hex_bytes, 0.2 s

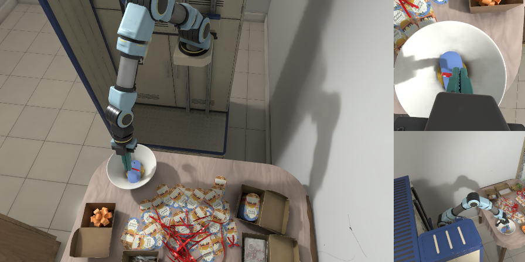R -264 922 415, -5 94 -33, -98 1 17, 1. Camera 1003, 0 85 53, 100 0 0

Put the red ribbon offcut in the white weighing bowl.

7BC80A8B7800800800FFF
